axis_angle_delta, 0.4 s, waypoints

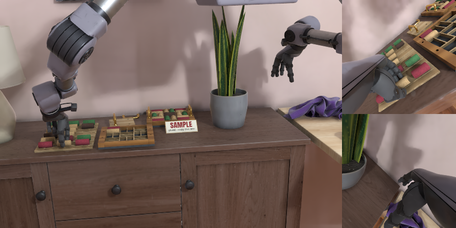R 301 -328 185, 0 1 -100, 100 0 0, 96, tips 15 -12 123, 26 105 124, 5 106 125, -16 106 122, -40 102 103. L 313 530 28, 0 0 -100, -98 19 0, 26, tips 15 -25 124, 22 -68 125, 5 -65 125, -11 -40 66, -27 -37 59. Base. Camera -1003 505 499, 92 -26 -29, -28 -96 -3

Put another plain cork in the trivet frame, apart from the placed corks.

right position: 0.0 -0.1 0.0; rotation: 0.57 0.65 0.51 0.1
left position: 0.0 -0.1 -0.2; rotation: -0.16 0.98 0.12 0.3; gripper: 1.5; thumb: 0.0 -0.5 0.0; index: 0.0 0.7 0.0; middle: 0.0 0.5 0.1; ring: 0.0 0.0 0.0; little: 0.0 0.0 0.0
base: 0.0 0.0 0.0
